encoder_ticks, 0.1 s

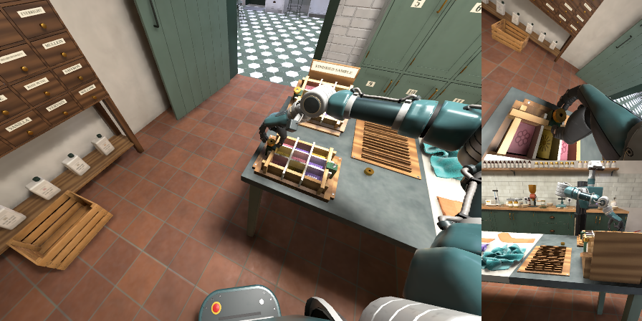R joints 99 56 -111 97 100 -41 -10, 575 -172 94, -2 -1 -100, 69 73 -2, 38, tips 15 20 124, 23 73 125, 6 73 125, -10 40 66, -22 39 59. Torso joints 639. Base. Camera 129 -12 554, 62 -6 -78, -10 -99 0
3180,2687,788,3156,3184,1580,1934,38,15,20,124,23,73,125,6,73,125,-10,40,66,-22,39,59,639,0,0,2048

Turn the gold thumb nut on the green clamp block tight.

3120,2662,866,3054,3385,1470,1555,38,15,20,124,23,73,125,6,74,125,-10,41,65,-21,39,59,638,0,0,2048
